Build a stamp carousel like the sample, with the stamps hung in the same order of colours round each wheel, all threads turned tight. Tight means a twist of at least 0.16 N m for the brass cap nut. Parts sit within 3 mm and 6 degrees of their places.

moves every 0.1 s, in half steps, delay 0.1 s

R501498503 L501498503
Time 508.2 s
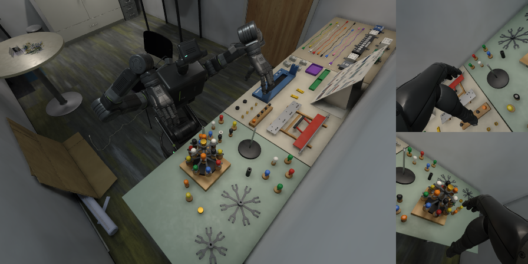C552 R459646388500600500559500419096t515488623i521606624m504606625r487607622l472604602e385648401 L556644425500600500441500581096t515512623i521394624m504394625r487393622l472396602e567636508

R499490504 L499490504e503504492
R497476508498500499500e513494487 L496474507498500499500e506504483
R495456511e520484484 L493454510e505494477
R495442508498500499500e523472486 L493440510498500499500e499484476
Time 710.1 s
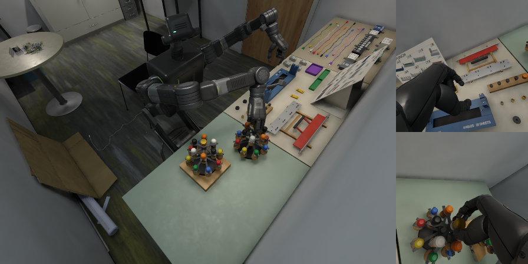C552 R556673389500600500527500404025t516527624i524566626m506568625r490542557l478542551e477624386 L596657488488598484419500559021t515478624i515428626m506457574r490460566l479461559e563654573

R496498500503374499500t499500500i499498500m500497500r500499509l501497509
R496498498503374499500t500504500m500499500l501497508
R496498498501376498500t500508498i499495499m500496499r500499506l501498506
R496498498501380498500t500501500i500498500m501500500r500500503l500500502
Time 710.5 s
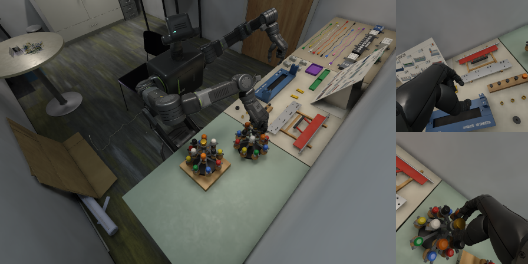C552 R556673390499600500585501447022t516528624i524565626m506566625r490540565l479539559e462629371 L596657488488598484419500559021t515478624i515428626m506457574r490460566l479461559e563654573

R496498498501392498500t499504499i500497499m500498499r500500501
R499498497501456498500t499508498i499494498m500496499r500501498l500500498
R498498499501534498500t500511497i499493498m500495498r500500497
R497498501500594500500m500496499
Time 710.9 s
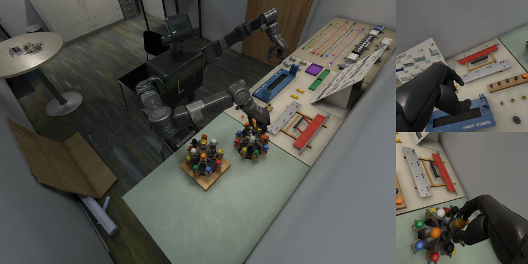C552 R556673389500600500597500478021t515529624i524564625m506565625r490541564l479539557e458634368 L596657488488598484419500559021t515478624i515428626m506457574r490460566l479461559e563654573

R497498501500618500500t501511497m500496499r500500497l501501498
R500498500500624500500l501501498
R498498499500626500500r500500497l501501498
R498498499500626500500r499500497l500500498
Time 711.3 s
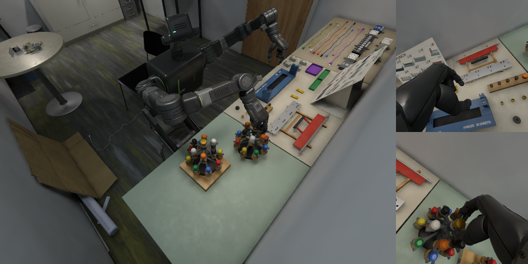C552 R556673389500600501553501415020t514529624i524564625m506565625r491541561l479540555e469625378 L596657488488598484419500559021t515478624i515428626m506457574r490460566l479461559e563654573

R498498499498628499500
R498498499498626499500t502510497r500501497l500500498
R498498499499624502500
R497498501501580503500t502506499i499497499m500497499r500500499
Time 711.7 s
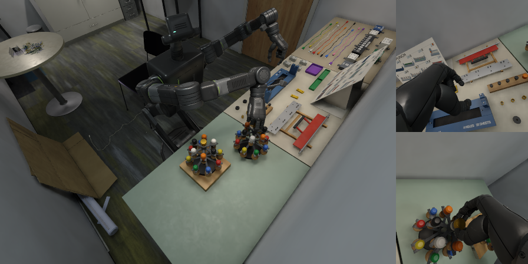C552 R556673389501600500472500404020t514529624i524563625m506565625r490541558l479540553e486627394 L596657488488598484419500559021t515478624i515428626m506457574r490460566l479461559e563654573

R497498501500496500500t500501500i500499500m500499500r500499501l500500501
R496498500501422498500t500499500i500501500m500501500
R494498499501384498500t500498500i500502500m500501500e421466423
R493498501502376501500t500498500i500503500m500502500e417488419
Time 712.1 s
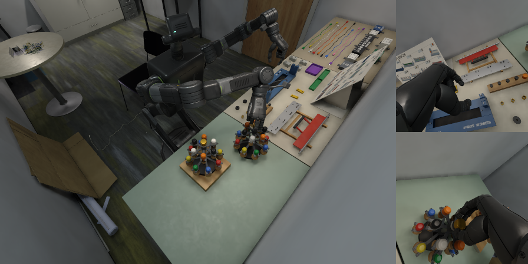C552 R556673389501600500500500400024t515527624i524565625m506566625r490540559l478540554e480624389 L596657488488598484419500559021t515478624i515428626m506457574r490460566l479461559e563654573

R495498502502372501500t500498500i500503500m500503500
R497500501502372501500t501500500i500497500m500496500r500500507l500499506
R498498499500372500500t501505499i500497499m500497499
R496498498501376498500t501509498i499495499m500495499r500501503l501500503
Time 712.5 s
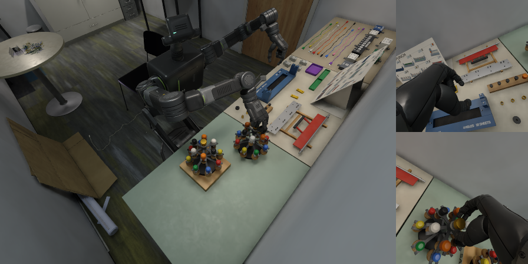C552 R556673389499600500581501441023t515527624i524565625m506565625r490540565l478539559e464627374 L596657488488598484419500559021t515478624i515428626m506457574r490460566l479461559e564654572

R496498500501380498500t500503500i500499500m500501500r500500502l501500502
R496496498501400498500i500498500m500498500
R498498499501470498500t499504499i499495499m500496499r499500500l500500499
R500498500503546499500t500509498i499493498m500493498r500500497l500500497
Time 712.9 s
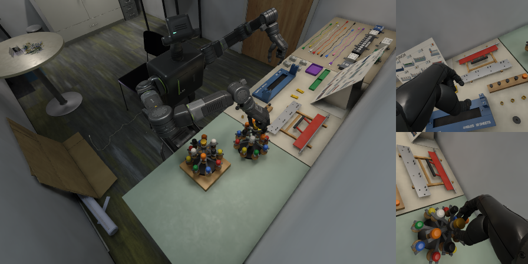C552 R556673389500600500599500486022t515528624i524565626m506565625r490540565l479539559e458635367 L596657488488598484419500559021t515478624i515428626m506457574r490460566l479461559e564655573

R499498502500598500500m500495498
R499498502500618500500t502510497i499493498m500494498r500500497l501500497
R497498501498626499500r500500497
R498498499498628499500l501501498
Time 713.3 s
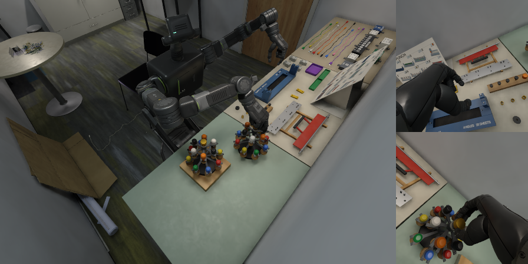C552 R556673389499600501566501425020t514529624i524564625m507565625r490540561l479539556e466627375 L596657488488598484419500559021t515478624i515428626m506457574r490460566l479461559e564655573

R500498500498628499500t503510498i499494499r500500497l500500498
R499498502500628500500
R499498502500626500500r500501497l500500498
R497498501500622500500e589522596
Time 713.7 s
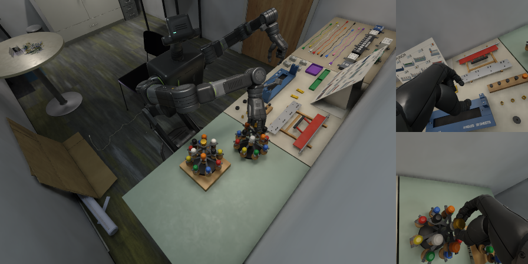C552 R556673389500600500489500401020t514528624i524563626m507564625r491540558l479540553e483626391 L596657488488598484419500559021t515478624i515428626m506457574r490460566l479461559e564654572

R497498501499566502500t502505499i500498499m500498499r500500499
R497498501500482500500t500499500i500501500m500500499r500499501l500500501
R497498501500410500500m500501500
R496498500501380498500t500498500i500501500m500501500
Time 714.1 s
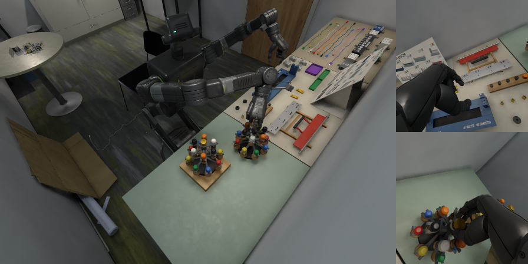C552 R556673389500600500494500400023t514527624i524565626m507566625r491540558l479540553e483625392 L596657488488598484419500559021t515478624i515428626m506457574r490460566l479461559e563654573

R495498502502374501500t500498500i500502500m500502500
R496498500502374501500t500496500i500503500m500503500
R497498501500372500500t501501500i500498500m499500500r499501507l500499506
R496498498501372498500t502507499i499495499m499497499l500499505
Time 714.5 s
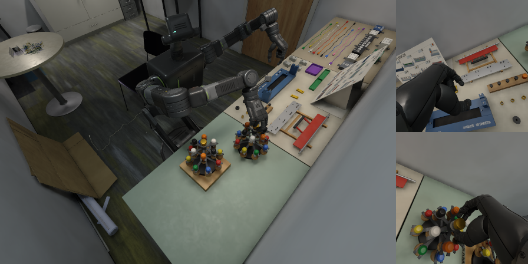C552 R556673389499600500562500422028t514525624i524567626m507568625r491540560l479540555e467625376 L596657488488598484419500559021t515478624i515428626m506457574r490460566l479461559e563654573

R496498500503376499500t501503500i500497500m500498500l500500505
R496498498503384499500t501500500m500501500
R498498499501412498500t500503499i499496499m500499500l501500500
R499498497501486498500t501508498i499494498m500497499r500500497l501500497
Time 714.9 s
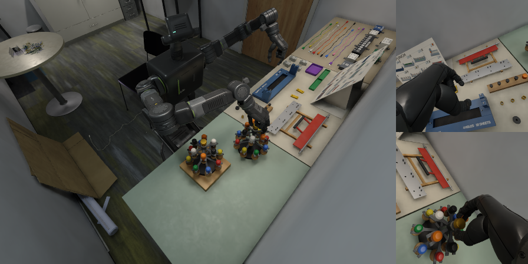C552 R556673389500600500599500485023t515527624i524565626m506567625r490541565l478539559e458635367 L596657488488598484419500559021t515478624i515428626m506457574r490460566l479461559e563654573

R498498499500560500500t501510498i499494498m500495499
R497498501500606500500t500506499i499496499m500498499
R497498501501620498500i499496499r500500497l501501498
R498498499501626498500t501507499i499495499m500497499l501501498
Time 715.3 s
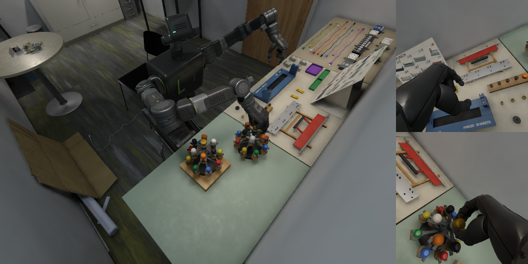C552 R556673390500600501571500429021t514529624i524564625m506566625r490540562l479540556e463628373 L596657488488598484419500558021t515478624i515428626m506457574r490460566l479461559e563654573

R498498499500628500500t502508498m500496499r500500497l500500498
R498498499499628502500t502509498i499494499r500501497l500500498
R498498499499628502500l500500498
R497498501499624502500t503511497i499493498m500495498r500501497l500501498
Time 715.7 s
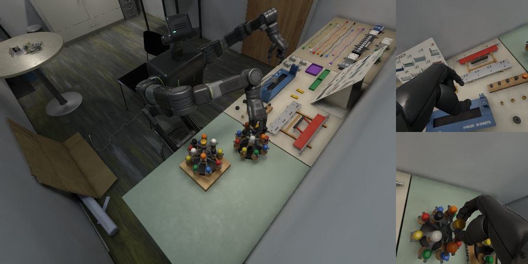C552 R556673389500600501505501400020t514529624i524563626m506565625r490541559l479540553e479625388 L596657488488598484419500559021t515478624i515428626m506457574r490460566l479461559e563654573

R497498501499620502500l500501498
R496498503500586500500e559518575
R496498503500544500500r500501499l500501499
hold
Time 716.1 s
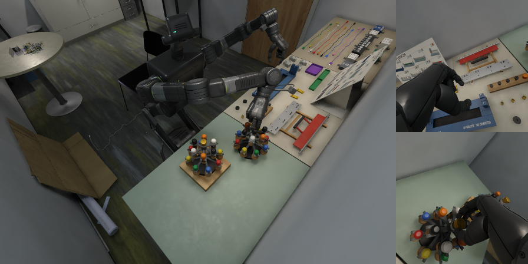C552 R556673389500600500449500414020t515529624i524563626m506565625r490542557l478541551e490628400 L596657488488598484419500559021t515478624i515428626m506457574r490460566l479461559e564654573

hold
hold
hold
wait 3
R496498503500456500500t502506499i499496499m500497499e476494464
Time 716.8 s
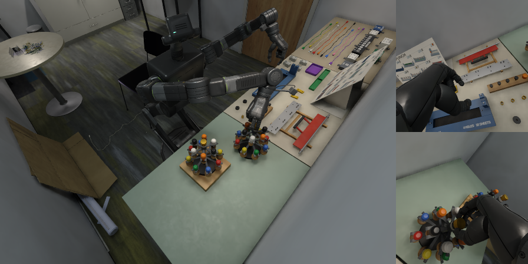C552 R556673389500600500449500414020t515529624i524564626m506565625r490542556l478542551e491628401 L596657488488598484419500559021t515478624i515428626m506457574r490460566l479461559e563654573

R496498503500412500500t500501500i500499500m500499500
R496498500501380498500t500499500i500501500m500501500
R496498500503376499500t499498500i500501500m500502500
R496498500502374501500t499498500i500502500m500502500
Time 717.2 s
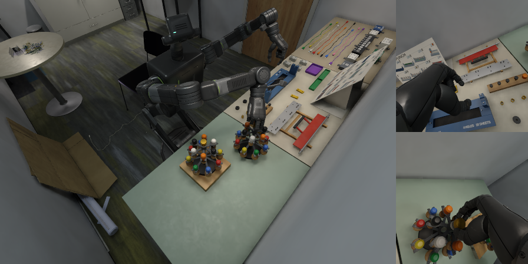C552 R556673389500600500513500401023t516528624i524566626m506567625r490542556l478542551e478624386 L596657488488598484419500559021t515478624i515428626m506457574r490460566l479461559e564654573

R497498501500374500500t500501500i499497499m500500501r500498510l501497508
R496498500501374498500t500506499i499494499m500497500r500498509
R496498500501376498500t501510498i499493498m500495499r500499505l501499504
R495498497501380498500t501511497i499493498m500494498r500500497l501501498
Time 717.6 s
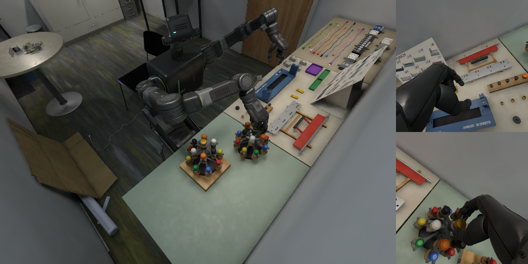C552 R556673390499600500583501444021t516529624i524564626m506567625r490540565l479539558e462629372 L596657488488598484419500559021t515478624i515428626m506457574r490460566l479461559e564654573

R496498498501388498500m500495498r500500497
R497498496501440498500i499493498r500500497l500500498
R499498497503520499500r500500497l500500498
R498498499502584501500t499510498l500500498
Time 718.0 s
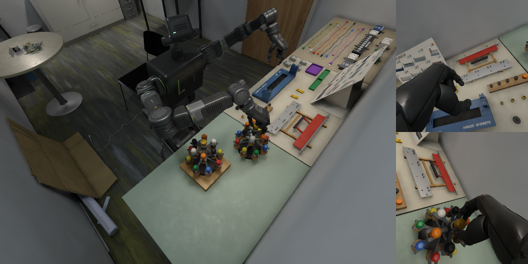C552 R556673390500600500598500481020t516530624i524563625m506566625r490540560l479540555e458635367 L596657488488598484419500559021t515478624i515428626m506457574r490460566l479461559e563654573

R498498499500614500500
R498498499498624499500r500501498l500501498
R498498499498628499500
R498498499500628500500
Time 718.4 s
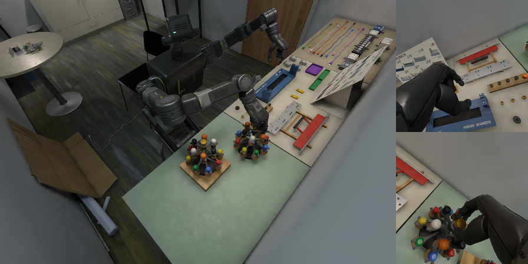C552 R556673390500600501556500417020t515530624i524563625m506566625r490541558l479541552e469626377 L596657488488598484419500558021t515478624i515428626m506457574r490460566l479461559e563654573

R496498498500626500500r499501499l500501499
R496498500499624502500
R496498500497624501500
R495498502497596501500t501506498i499496499m500497499
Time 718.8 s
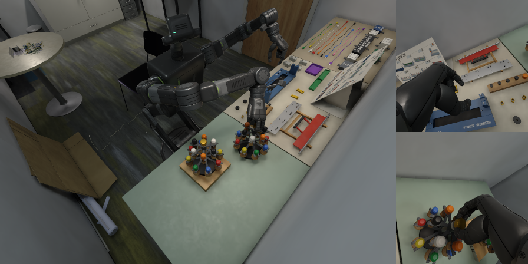C552 R556673389500600501476501403020t515530624i524563625m506566625r490542557l478542551e485627394 L596657488488598484419500559021t515478624i515428626m506457574r490460566l479461559e564654572

R495498502500514500500t500501500i500499500m500499500
R495498502500434500500t500499500i500501500m500501500
R493496501501386498500t500498500i500501500m500501500e422462426
R493498501500374500500t499498500i500502500m500502500e415482418
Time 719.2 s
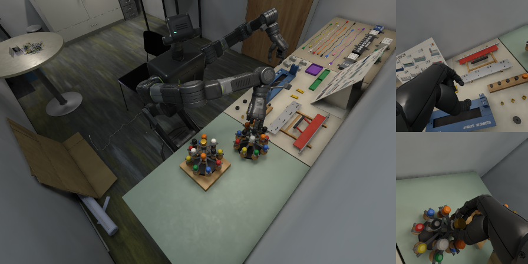C552 R556673389500600500496500400023t515528624i525565626m506568625r490542557l478542551e481625390 L596657488488598484419500559021t515478624i515428626m506457574r490460566l479461559e564654572

R496498500500372500500t499497500i500502500m500503500
R497498501500372500500t500500501i499498500m500497500r500499509l501497508
R498496499501372498500t501503499i499496499m500498499
R497496501503374499500t501508498i499494499m500496499r500499506l501499505
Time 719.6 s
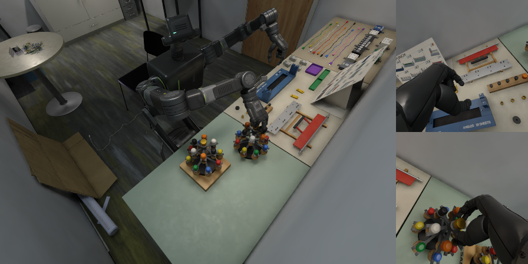C552 R556673390499600500572501430024t515527625i524565626m506567625r490540563l479539557e465627374 L596657488488598484419500559021t515478624i515428626m506457574r490460566l479461559e564655572

R496498500503380499500t501512497i499493498m500495498r500501498l500501498
R496496498501390498500r500500497l501500497
R498496499500454496500r500500497l501500498
R498496499499532497500r500500497l501501498
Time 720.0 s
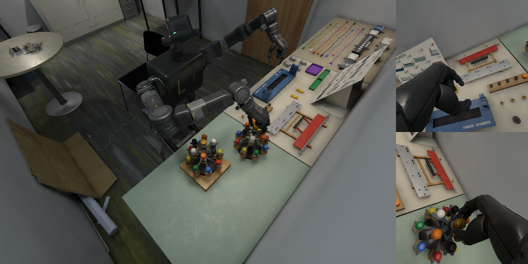C552 R556673390499600500599501487020t516530624i524564625m507566624r490541562l479539556e458636367 L596657488488598484419500559021t515478624i515428626m506457574r490460566l479461559e564655573

R499496502501592498500l500500498
R500498500500616500500r500501497l500500498
R498498499498624499500r500501497l500500498
R498496499498626499500
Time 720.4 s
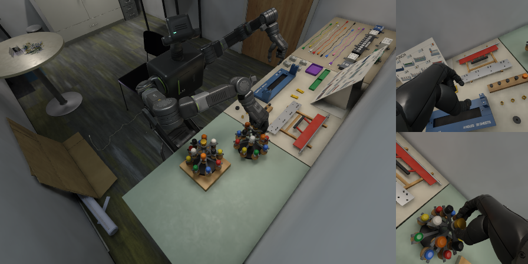C552 R556673390499600500569501428020t514530624i524564625m507566625r490541559l479540553e466627375 L596657488488598484419500558021t515478624i515428626m506457574r490460566l479461559e564655573

R498496499498628499500
R498498499500626500500t501506499i499496499m499497499r500501498l500501499
R496498500500626500500
R496498500500622500500t502507498r500501499
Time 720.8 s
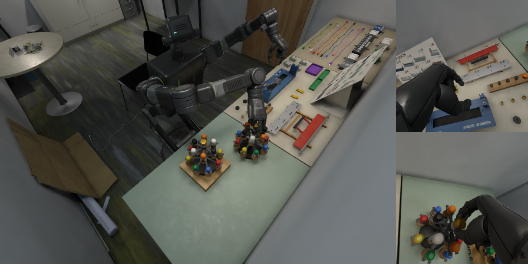C552 R556673389500600501492501400021t514529624i524564625m506566625r490542557l478541552e482626390 L596657488488598484419500558021t515478624i515428626m506457574r490460566l479461559e564654572

R495498502497580501500t501504499i500498499m500498499
R495498502497492501500t500501500i500499500m501500500r500500501
R496496500500416500500t499499500i500501500m501501500l500499501
R494496499503380499500t499498500m500501500e418466421
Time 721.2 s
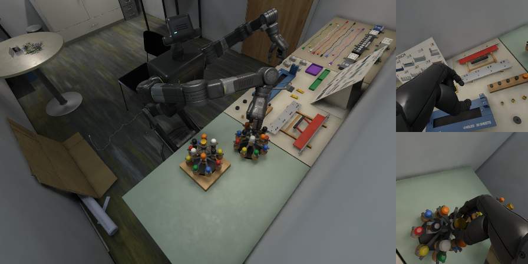C552 R556673389500600500481500402022t515529624i524565626m507567625r490542557l478541552e484626392 L596657488488598484419500559021t515478624i515428626m506457574r490460566l479461559e564654572

R496498500500372500500t499497500i500502500m500502500e413486417
R496498500500372500500t500497500i500502500m500503500
R497498501501372498500t501500500i499497500m500496501r500498509l501499507
R498498499501372498500m500496501
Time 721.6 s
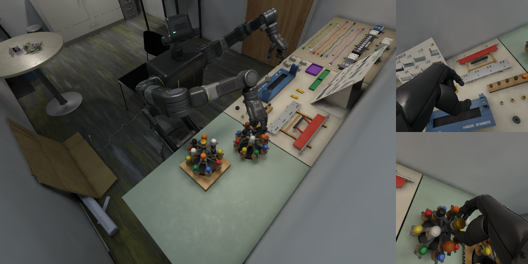C552 R556673390499600500569501427025t515526624i524566626m506568625r490541562l479539556e468626377 L596657488488598484419500559021t515478624i515428626m506457574r490460566l479461559e563654573

R497498501501374498500t501500500
R496498500501382498500t500502499i500498499m500500499r500500502
R496496500501406498500t500507499i500496499m500498499r500500499l500500499
R498496499501476498500t501511498i499494498m500496498r500500497l500500497
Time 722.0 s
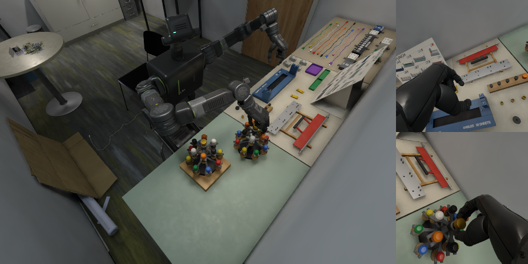C552 R556673389499600500599501484023t515528624i524565626m506566625r490540566l479539559e458635367 L596657488488598484419500559021t515478624i515428626m506457574r490460566l479461559e563654573

R497496501501552498500l501500497
R499496502501602498500t500507499r500500497
R499498502499620497500r500500497l501501498
R498498499498626499500t502507498m500495498l500500498
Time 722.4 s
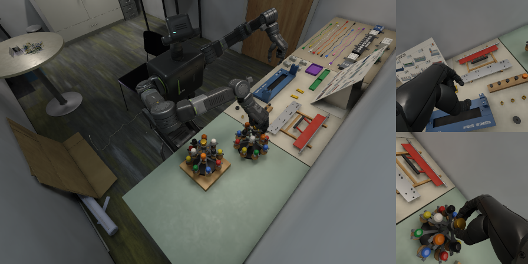C552 R556673390500600501579501439021t514529624i524564625m507566625r490540562l479539556e463629372 L596657488488598484419500558021t515478624i515428626m506457574r490460566l479461559e563654573

R498496499498628499500t503509498r500500497l500500498
R498496499499628502500t503510497i499494498m499494498r500500497l500500498
R497496501499628502500l500501498
R497498501499626502500t502510497r500501497l500501498
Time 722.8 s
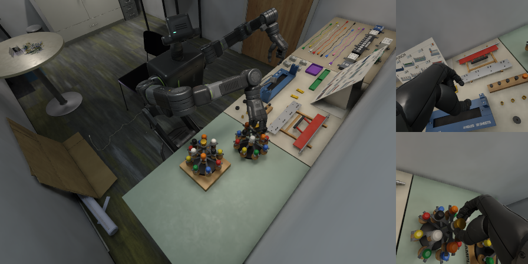C552 R556673389500600501497501400020t515529624i524564625m506566625r490540559l479540553e479625387 L596657488488598484419500559021t515478624i515428626m506457574r490460566l479461559e564654573

R497498501499622502500i499494499e581522598
R496496503498588499500
R496496503498544499500r499501499l500501499
hold
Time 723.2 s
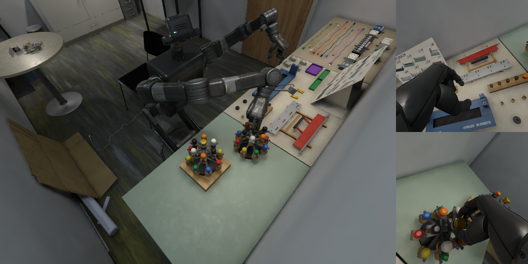C552 R556673389500600500449500414020t515530624i524564626m506566625r490541557l479540552e491628400 L596657488488598484419500559021t515478624i515428626m506457574r490460566l479461559e564654573

hold
Rt500509498i499493498r500502499l500501499
R496498503502486501500t500506499i499495499m500497499r500501499
R496498503502448501500t500501500i500499500m500499500r500499500l500500501e470492459
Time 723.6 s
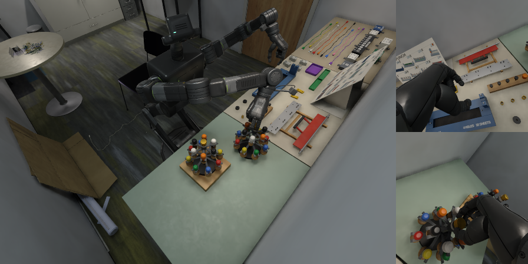C552 R556673389500600500450500413020t516530624i524564626m506566625r490543556l478542551e491628400 L596657488488598484419500559021t515478624i515428626m506457574r490460566l479461559e563654573

R495498502500406500500t500499500i500501500m500501500r500499501l500499501
R495498502501380498500t500498500i500501500m500502500e419470415
R496498500501374498500t499498500i500502500m500502500
R496498500502374501500t500497500i500502500m500503500e412506414
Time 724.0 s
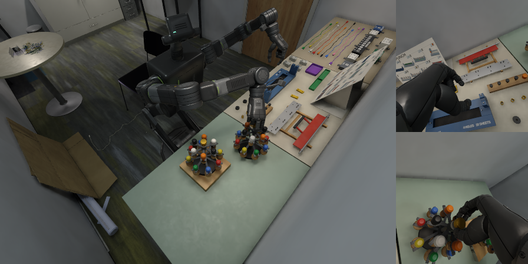C552 R556673390500600500517500402024t516528624i524567626m506568625r490542557l478541552e477624386 L596657488488598484419500559021t515478624i515428626m506457574r490460566l479461559e563654573

R497498501500374500500t499502500i500497499m501496500r500499509l501498508
R497498501501374498500i499495499m501498500
R496498498501374498500t500508499i499493499m500496499r500499506l501499505
R496496498503380499500t499500500i500499500m500499499r500500503l500500502
